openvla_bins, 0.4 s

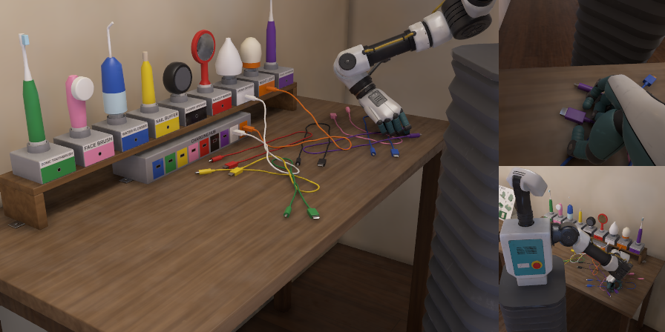R 397 -86 1628, 42 75 51, 42 34 -84, 16, tips 18 25 106, 18 69 107, 6 43 74, -10 40 66, -22 40 59. Base. Camera 533, -1 -93 -38

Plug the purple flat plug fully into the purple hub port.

129 128 128 128 128 128 22 129 132 128 128 124 128 128 128 128 128 128 128 128 128 128 128 128 128
